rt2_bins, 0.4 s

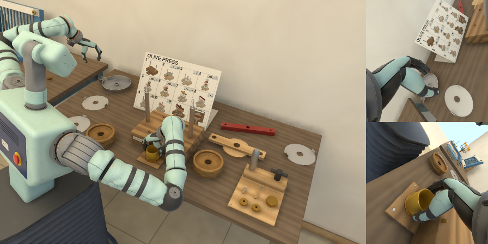R 421 -201 826, 4 0 -100, -24 97 -1, 60, tips 13 2 105, 18 75 105, 4 74 106. L 486 282 1061, 0 0 -100, -96 27 0, 47, tips 13 -10 105, 20 -70 106, 5 -70 105. Base. Camera -199 -879 1720, 60 50 -62, 67 -74 5

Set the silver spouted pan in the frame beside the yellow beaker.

0 130 131 169 128 128 119 23 128 127 128 128 130 128 128 131 128 175 153 80 128 128 92 141 128 125 128 128 130 128 128 131 128 128 128 128
